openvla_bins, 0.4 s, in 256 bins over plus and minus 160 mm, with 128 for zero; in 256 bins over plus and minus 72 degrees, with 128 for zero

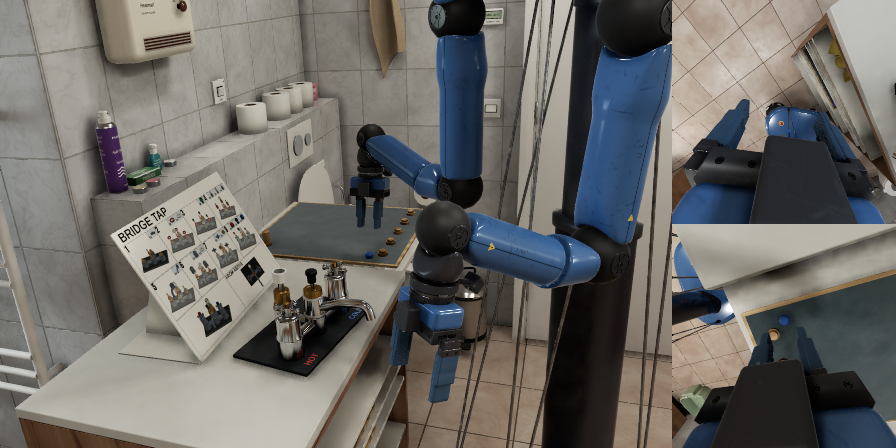R 88 -2 1633, -1 98 21, -90 -10 42, 36. L 120 219 898, -11 96 27, -44 -29 85, 94. Base. Camera 1564, -7 -93 -36

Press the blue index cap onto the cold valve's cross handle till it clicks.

128 171 137 127 121 125 98 128 128 128 128 128 128 255 128 128 128
